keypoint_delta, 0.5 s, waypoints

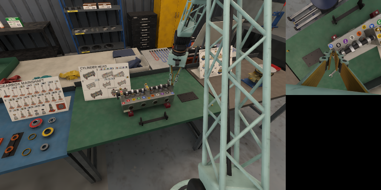R 235 607 798, 0 100 0, -93 0 37, 12. Base. Head -16 43. Camera 1621, 0 68 73, 100 0 0

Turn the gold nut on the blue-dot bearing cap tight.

R500499499479501494523501508 B500500500
